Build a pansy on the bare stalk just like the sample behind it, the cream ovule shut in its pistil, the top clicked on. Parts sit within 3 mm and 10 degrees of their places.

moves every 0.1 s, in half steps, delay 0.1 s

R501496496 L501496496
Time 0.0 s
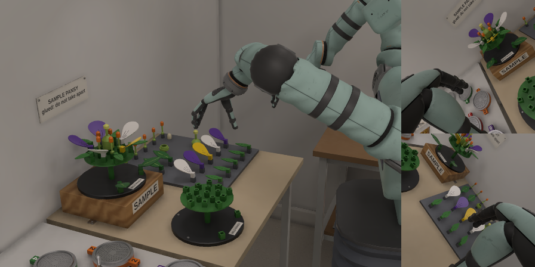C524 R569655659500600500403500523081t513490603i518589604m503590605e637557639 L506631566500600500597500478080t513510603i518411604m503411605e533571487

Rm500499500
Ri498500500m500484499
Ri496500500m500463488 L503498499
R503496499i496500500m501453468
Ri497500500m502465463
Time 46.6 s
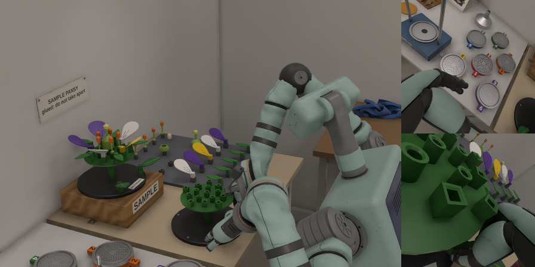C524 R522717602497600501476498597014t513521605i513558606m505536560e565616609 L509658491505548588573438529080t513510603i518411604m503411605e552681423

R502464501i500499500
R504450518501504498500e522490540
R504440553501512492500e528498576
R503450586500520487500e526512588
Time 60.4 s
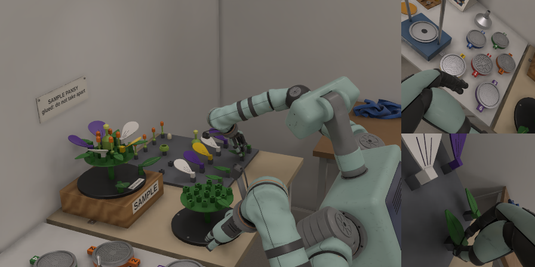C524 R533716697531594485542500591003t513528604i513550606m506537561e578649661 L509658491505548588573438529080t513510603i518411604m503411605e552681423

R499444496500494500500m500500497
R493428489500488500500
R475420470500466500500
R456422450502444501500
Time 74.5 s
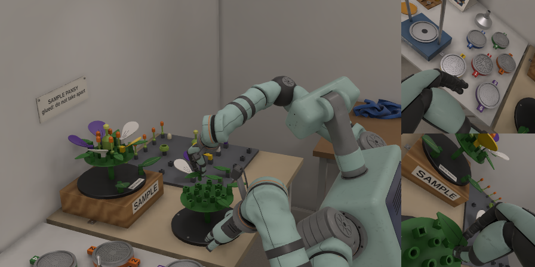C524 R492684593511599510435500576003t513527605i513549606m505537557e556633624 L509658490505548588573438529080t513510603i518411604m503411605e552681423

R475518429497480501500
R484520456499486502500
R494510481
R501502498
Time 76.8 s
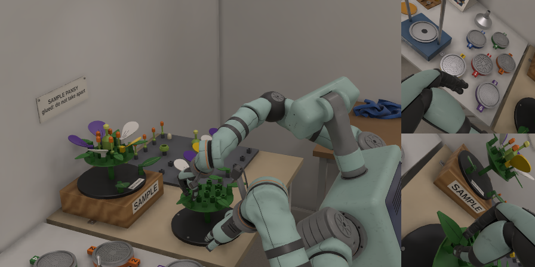C524 R487695583509599513428498570003t513528604i514549606m505537557e550639617 L509658491505548588573438529080t513510603i518411604m503411605e552681423

hold
hold
Rt501502499i500497499
Rt500499500i500499500
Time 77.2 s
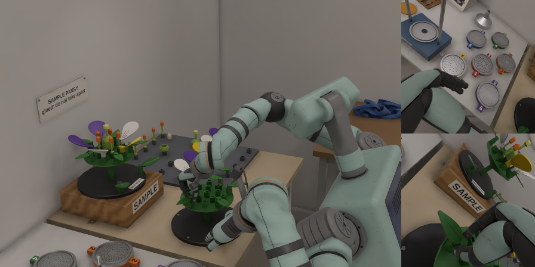C524 R487695583509599513428498570003t513527604i514550606m505537557e550639617 L509658491505548588573438529080t513510603i518411604m503411605e552681423

Ri500501500
Rt500498500i500502500
Rt500498500i500502500
Rt500497500i500503500
Rt500495500i500507499m500500502
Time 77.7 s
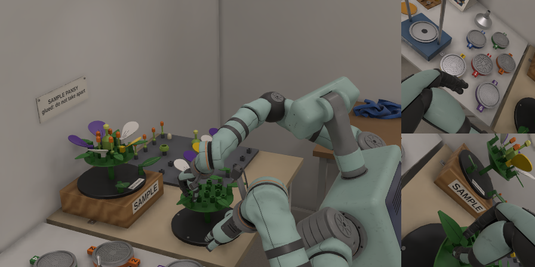C524 R487695583509599513428498570007t513525604i513552606m505537557e550639617 L509658491505548588573438529080t513510603i518411604m503411605e552681423

Rt500497500i499506499m500499503
hold
Ri499501500m500500502
Rm500500502
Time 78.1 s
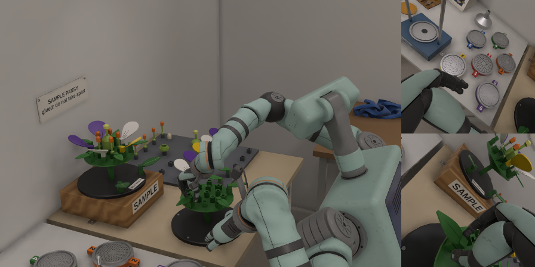C524 R487695583509599513428498570013t513522604i513558605m505536561e550639617 L509658491505548588573438529080t513510603i518411604m503411605e552681423

hold
R502486501m500501501
R502468501m500501501
R508452513499490502500
R517444534497474501500
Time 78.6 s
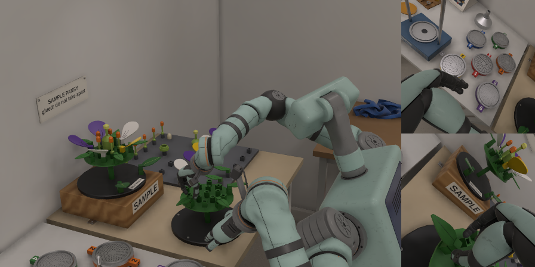C524 R488689584508599513426497567013t513522604i513558605m505537562e552637618 L509658490505548588573438529080t513510603i518411604m503411605e552681423

R525452556496456501500
R529470572495442502500e544540626
R530484581493436502500e552564632 Le499498502
R531492584494434500500
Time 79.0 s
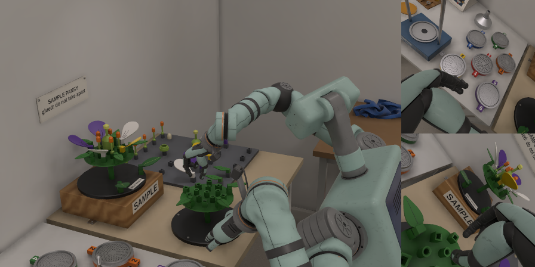C524 R493682598502599511405498532013t513522604i513558605m505537562e562643644 L509658491505548588573438529080t513510603i518411604m503411605e552681423

R532500582496432499500
R532500582496432499500
R534506582494434498500
R532512582494434498500
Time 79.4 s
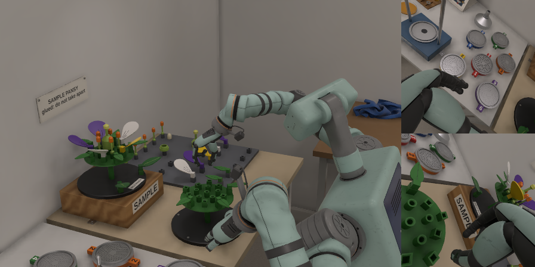C524 R500683616497600507402499481013t513522604i513558605m505537562e579658664 L509658491505547588573438529080t513510603i518411604m503411605e552681423

R530518583495432496500
R530524583495432496500
R530532581497432497500
R530544581498432495500
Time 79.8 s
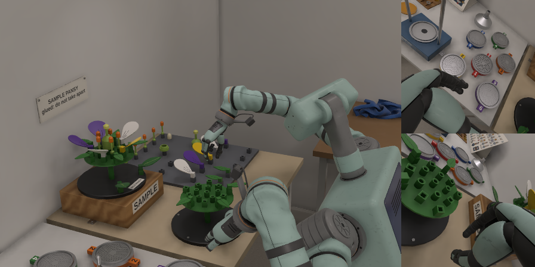C524 R506689635497600501424499435013t513522604i513558605m505537562e590669671 L509658491505548588573438529080t513510603i518411604m503411605e552681423

R528558574498438495500
R522572561499448496500
R517570542501464496500
R510556520503482499500
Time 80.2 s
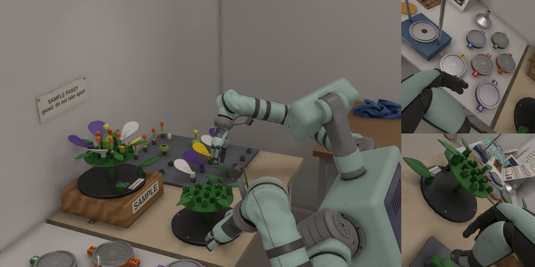C524 R511703648500600499454499411013t513522604i513558605m505537562e590678671 L509658491505548588573438529080t513510603i518411604m503411605e552681423

R504534506503492499500
R503514499
R503502499
hold
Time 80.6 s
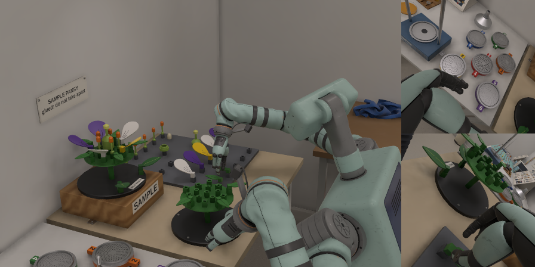C524 R512709649501600500458500409013t513522604i513558605m505537562e590680671 L509658491505548588573438529080t513510603i518411604m503411605e552681423

hold
R498514499
R497532497499498502500
R499534497
R502526501
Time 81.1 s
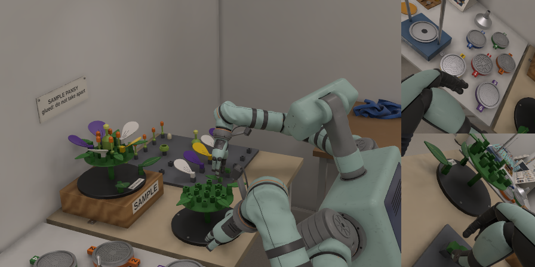C524 R511714649500600499458500409013t513522604i513558605m505537562e589683671 L509658491505548588573438529080t513510603i518411604m503411605e552681423

R503512499
R503502499
hold
hold
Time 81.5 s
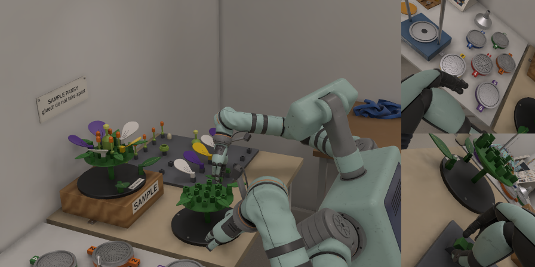C524 R511717649500600499458499409013t513522604i513558605m505537562e590685671 L509658491505548588573438529080t513510603i518411604m503411605e552681423

Rt500501500i500497500
Rt500503500i500495500
Ri500495500
Rt500503501i501495500
Rt500503501i501495500
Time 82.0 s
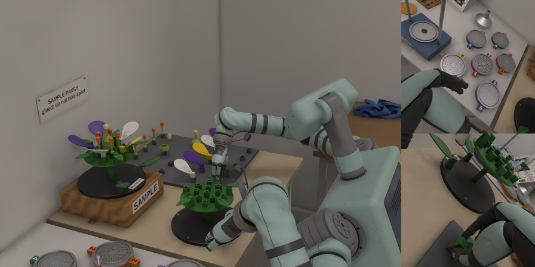C524 R511717649500600499458499409008t513524604i513552605m505537562e590685671 L509658491505548588573438529080t513510603i518411604m503411605e552681423

Rt500503500i501495500
Rt500505500i500495500
Rt500502500i500499500
Rt500505498i500496498m500500499
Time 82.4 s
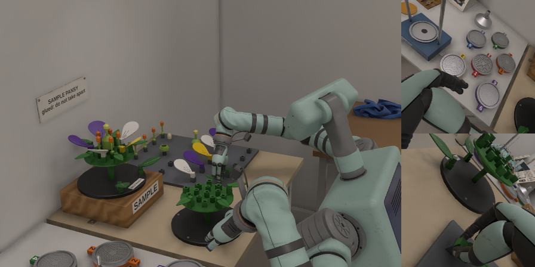C524 R511716649500600499458499409004t513526605i513549606m505537562e590685671 L509658491505548588573438529080t513510603i518411604m503411605e552681423

Rt500505498m500500497
R502494501t500506498i501494498
R503484499t500506499m500500497
R503470499
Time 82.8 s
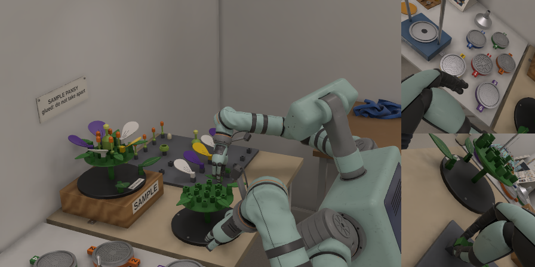C524 R511715649500600500458500409003t513527604i513549605m505537559e590684671 L509658491505548588573438529080t513510603i518411604m503411605e552681423

R501450498m500500498
R499432496
R492416482502500501500
R481406463
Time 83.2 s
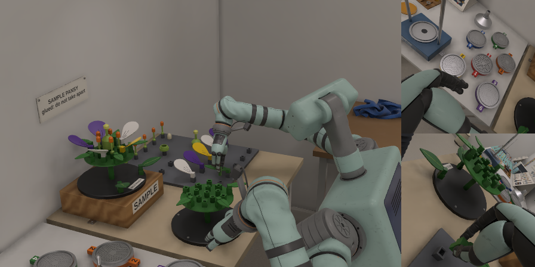C524 R510701647500600500458500409003t513527605i513549605m505537558e587677670 L509658491505548588573438529080t513510603i518411604m503411605e552681423

R471414445
R462428429499500502500
R454444415501500503500
R450458410501502503500
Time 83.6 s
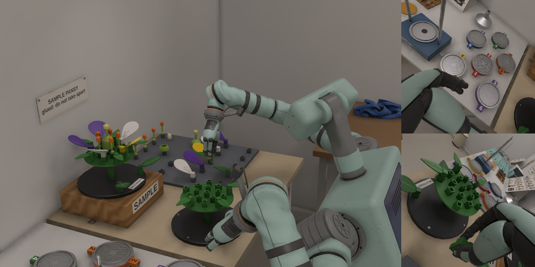C524 R501686632499600501459501409003t513527605i513549605m505537558e575668664 L509658491505548588573438529080t513510603i518411604m503411605e552681423

R450474408501502504500
R449486405e443488445
R450500410501502504500 Le497498501
R456512416
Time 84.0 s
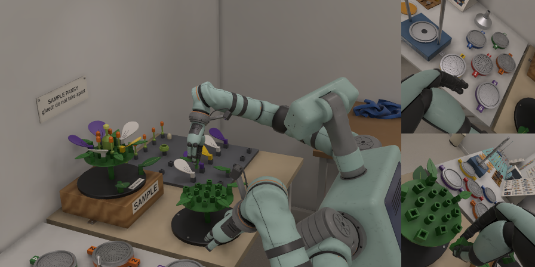C524 R489682611497600502457501409003t513527605i513549605m505537558e562665652 L509657491505548588573439529080t513510603i518411604m503411605e553681423

R469528440501500503500
R481528465
R494518487
hold
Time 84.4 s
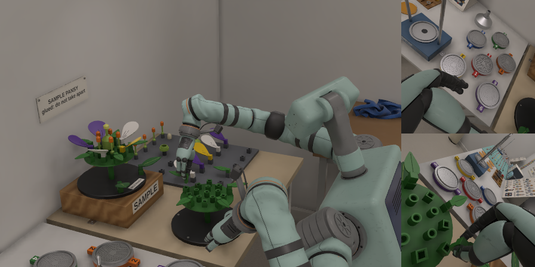C524 R483688602497600503457501410003t513527605i513549605m505537558e557668647 L509658491505548588573438529080t513510603i518411604m503411605e552681423

R504498501499500502500
hold
hold
R504500501497502503500
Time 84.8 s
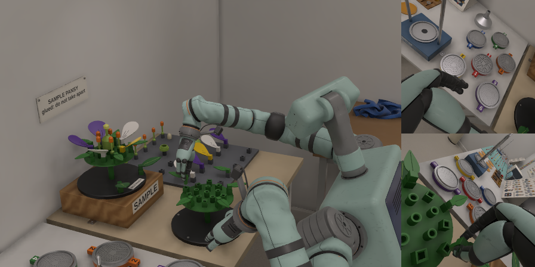C524 R484688602496600503457501410003t513527605i513549605m505537558e557668647 L509658491505548588573438529080t513510603i518411604m503411605e552681423

R504504499496504505500
R504508501497504503500
R504512501
R504514501
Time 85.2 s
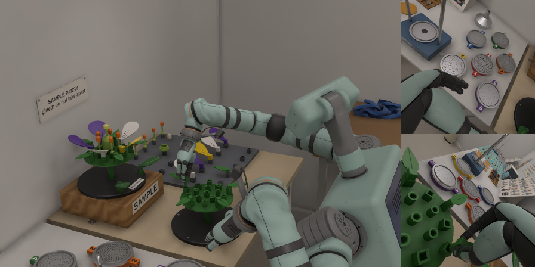C524 R484690602494600501455498411003t513527605i513549605m505537558e559671649 L509658491505548588573438529080t513510603i518411604m503411605e552681423

R502514501
R502514501
R504514499
hold
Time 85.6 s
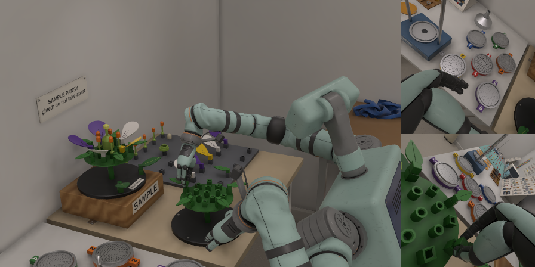C524 R484694602494600501455498411003t513527605i513549605m505537558e559673649 L509658491505548588573438529080t513510603i518411604m503411605e552681423

hold
hold
Rt501504499i500496499
Rt500501500i500499500
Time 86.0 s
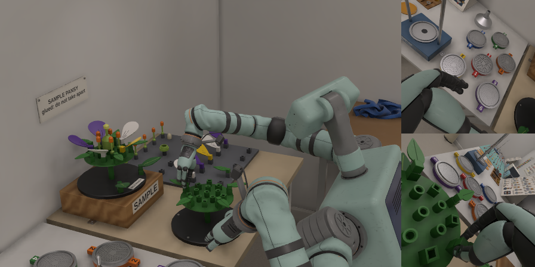C524 R484695602494600501455498411003t512527605i513549606m505537558e559673649 L509658491505548588573438529080t513510603i518411604m503411605e552681423

Rt500499500i500501500
Rt500499500i500501500
R502498501t500498500i500502500
Rt500497500i500502500
Rt500495500i499506500m500500501
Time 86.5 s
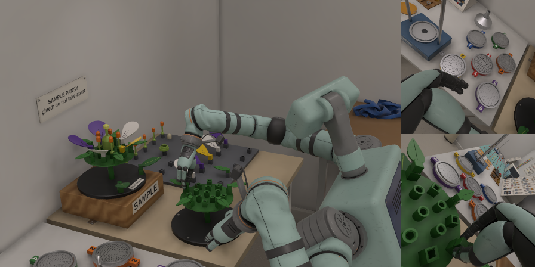C524 R484695602494600501455498411006t512525605i513551606m505537558e559673649 L509658491505548588573438529080t513510603i518411604m503411605e552681423

Ri499506500m500500502
Rm500499503
Rm500499503
Rm500500502
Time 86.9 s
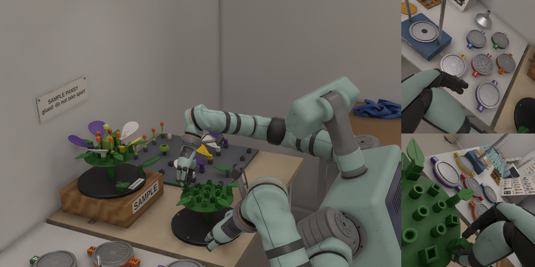C524 R484695602494600501455498411013t512521605i512557606m505536561e559673649 L509658491505548588573438529080t513510603i518411604m503411605e552681423

Rm500500502
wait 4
R504494501
R504478501
R505460504
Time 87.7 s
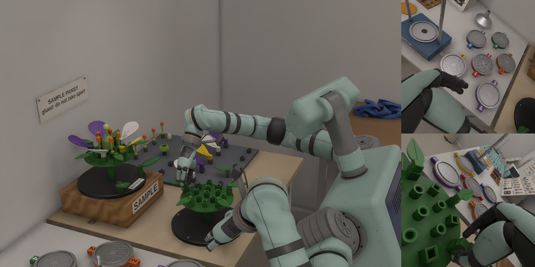C524 R484694602494600501455498411013t512521605i512557606m506536562e559672649 L509658491505548588573438529080t513510603i518411604m503411605e552681423

R515448523
R528442546500498500500
R542458573499498497500
R551476589
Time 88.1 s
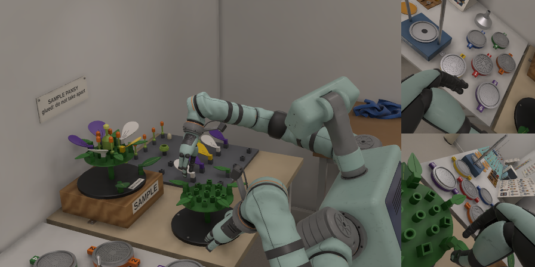C524 R488683609494600500456498410013t512521605i512557606m506536562e564667654 L509658490505548588573438529080t513510603i518411604m503411605e552681423

R555492596501498496500
R555500596
R555508594499500496500
R555514594
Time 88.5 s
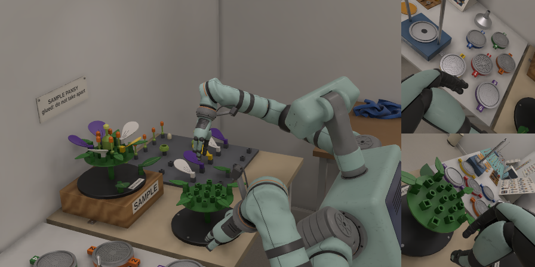C524 R499682630496600500457499410013t512521605i512557606m506536562e576668664 L509658491505548588573438529080t513510603i518411604m503411605e552681423

R553522594501498496500
R551532593
R551542589499498497500e545514523
R547552581499498496500e543516518
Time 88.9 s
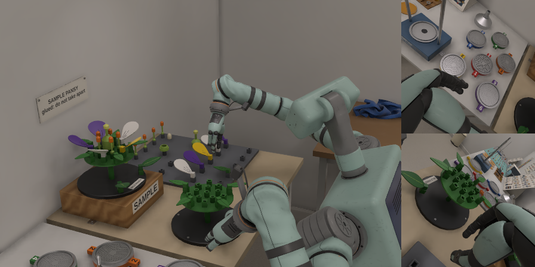C524 R511689651498600500457499410013t512521605i512557606m506536562e588671670 L509658491505548588573438529080t513510603i518411604m503411605e552681423

R538564565
R529572549
R517564530
R509546512
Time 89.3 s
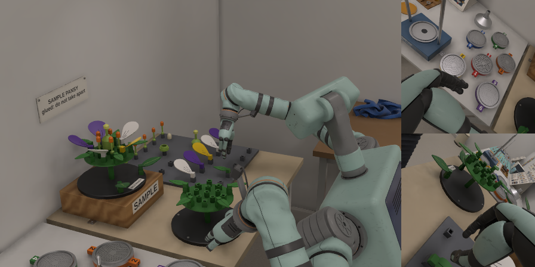C524 R518704664500600499458499409013t512521605i512557606m506536562e595677673 L509658491505548588573438529080t513510603i518411604m503411605e552681423

R504522501
hold
hold
hold
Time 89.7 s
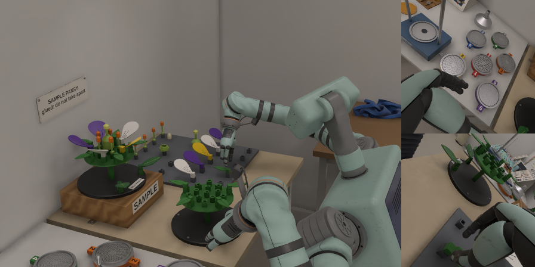C524 R519709665500600500458500409013t512521605i512557606m506536562e596679673 L509658491505548588573438529080t513510603i518411604m503411605e552681423

hold
R501498498
hold
hold
R503496499
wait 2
R501514498
R501532498
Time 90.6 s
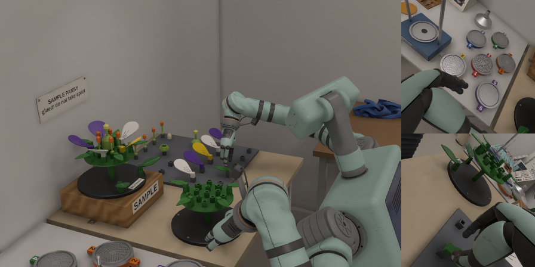C524 R518709665500600500458500409013t512521605i512557606m506536562e595679673 L509658491505548588573438529080t513510603i518411604m503411605e552681423

R503534499500498500500
R503526499
R503514499
hold
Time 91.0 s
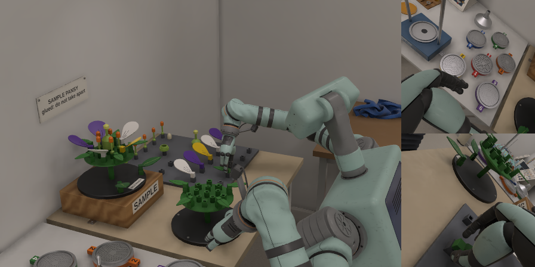C524 R518716665500600500459500409013t512521605i512557606m506536562e596683672 L509658491505548588573438529080t513510603i518411604m503411605e552681423

hold
Rt501504500i501495500
Rt501507500i501493500
Ri501493500
Rt500506500i500493500
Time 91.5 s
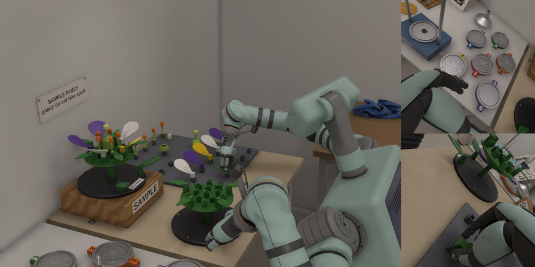C524 R518716665500600500459500409007t513525605i513552606m506536562e596683672 L509658491505548588573438529080t513510603i518411604m503411605e552681423

Rt500506500i501493500
Rt500503499i500496499
Rt500505498i501494497m500500498
R502486501
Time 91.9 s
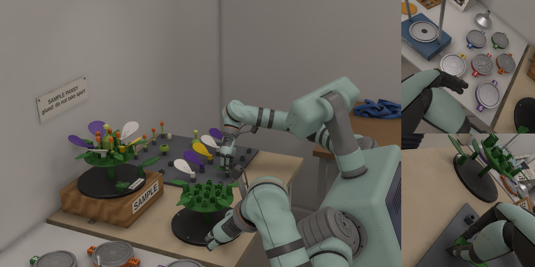C524 R518716665500600500459500409003t513527605i513549607m506536562e596683672 L509658491505548588573438529080t513510603i518411604m503411605e552681423

R503468499m500500497
R501446496500502500500i501496499
R500428494500504500500
R494412476500516500500m500500498
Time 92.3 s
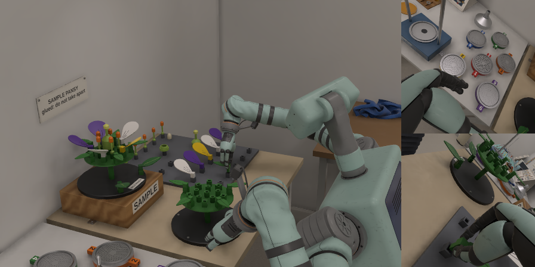C524 R518706664500600500457500410003t513527605i514549606m506536559e595677673 L509658491505548588573438529080t513510603i518411604m503411605e552681423

R488404455502530501500
R482414432502546501500
R476430415501558503500
R471448404501566503500
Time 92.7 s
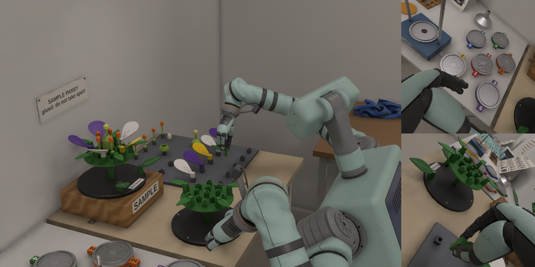C524 R515689653500600502434502425003t513527605i514549606m506536558e596668673 L509658491505548588573438529080t513510603i518411604m503411605e552681423

R468462399501568503500
R469476397501570503500
R470488395501570503500
R471500398501568503500
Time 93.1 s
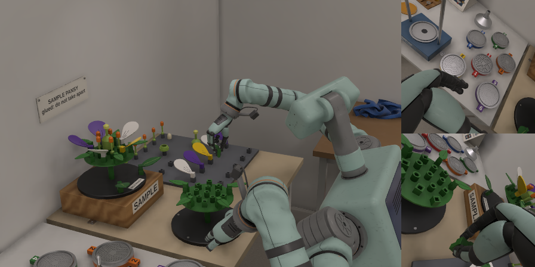C524 R507682631501600504405502468003t513527605i514549606m506536558e589659669 L509658491505548588573438529080t513510603i518411604m503411605e552681423

R472512407501562503500
R480522431499546502500
R489526460499530502500
R497516484
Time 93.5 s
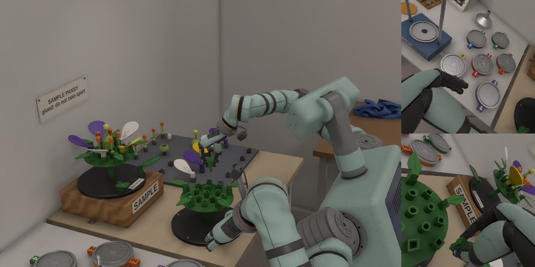C524 R502686613502600505400501508003t513527605i514549606m506536558e576654661 L509658490505548588573438529080t513510603i518411604m503411605e552681423

R503502497500504500500
hold
Rt501505499
R502498501499500502500
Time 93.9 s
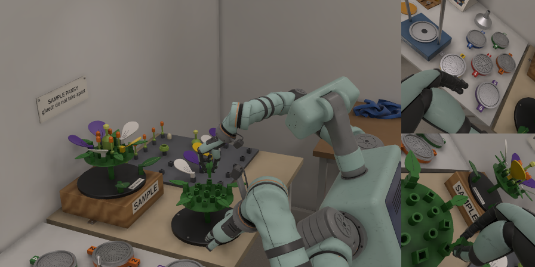C524 R501688612502600505401501512003t513527605i514549606m506536558e576653661 L509658491505548588573438529080t513510603i518411604m503411605e552681423

R502500501499502504500
R504502501497506508500
R504506501498506506500
R504510501499504504500
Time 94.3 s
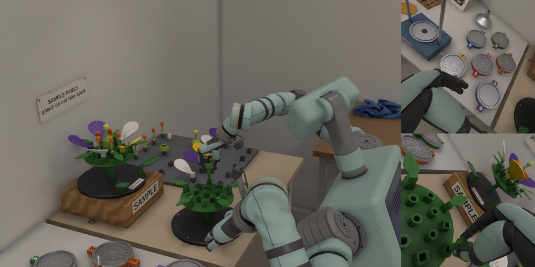C524 R501689612498600504401498515003t513527605i514549606m506536558e576654661 L509658491505548588573438529080t513510603i518411604m503411605e552681423

R502514501
R502516501
R504516501
R504516501
